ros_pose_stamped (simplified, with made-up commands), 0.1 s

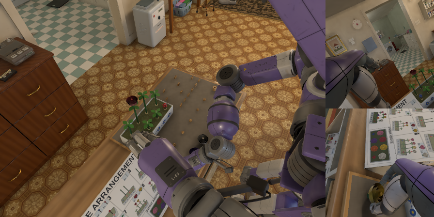R 353 168 46, 30 -22 -93, 59 80 0, 26, tips 15 18 124, 15 74 126, 7 44 72, -10 40 64. L 343 350 501, 40 -27 -88, -83 29 -47, 96, tips 15 12 123, 21 -106 124, 4 -106 125, -13 -107 122. Base. Camera 223 503 909, 33 -52 -78, -88 -46 -7
right_pose: {position: {x: 0.3532, y: 0.1675, z: 0.0463}, orientation: {x: 0.307, y: 0.932, z: -0.059, w: 0.181}}
right_gripper: {position: 0.0260}
right_thumb: {thumb_x: 0.0149, thumb_y: 0.0179, thumb_z: 0.1244}
right_index: {index_x: 0.0152, index_y: 0.0741, index_z: 0.1257}
right_middle: {middle_x: 0.0066, middle_y: 0.0438, middle_z: 0.0719}
right_ring: {ring_x: -0.0100, ring_y: 0.0402, ring_z: 0.0641}
left_pose: {position: {x: 0.3428, y: 0.3499, z: 0.5015}, orientation: {x: -0.548, y: 0.799, z: -0.231, w: 0.094}}
left_gripper: {position: 0.0960}
left_thumb: {thumb_x: 0.0150, thumb_y: 0.0120, thumb_z: 0.1231}
left_index: {index_x: 0.0211, index_y: -0.1057, index_z: 0.1242}
left_middle: {middle_x: 0.0040, middle_y: -0.1062, middle_z: 0.1253}
left_ring: {ring_x: -0.0125, ring_y: -0.1069, ring_z: 0.1215}
base: {forward: 0.0000, left: 0.0000, turn_left: 0.000}

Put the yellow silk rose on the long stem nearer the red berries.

right_pose: {position: {x: 0.3532, y: 0.1675, z: 0.0553}, orientation: {x: 0.307, y: 0.932, z: -0.059, w: 0.181}}
right_gripper: {position: 0.0237}
right_thumb: {thumb_x: 0.0150, thumb_y: 0.0198, thumb_z: 0.1244}
right_index: {index_x: 0.0152, index_y: 0.0721, index_z: 0.1256}
right_middle: {middle_x: 0.0066, middle_y: 0.0438, middle_z: 0.0729}
right_ring: {ring_x: -0.0100, ring_y: 0.0402, ring_z: 0.0650}
left_pose: {position: {x: 0.3428, y: 0.3500, z: 0.5013}, orientation: {x: -0.548, y: 0.799, z: -0.231, w: 0.094}}
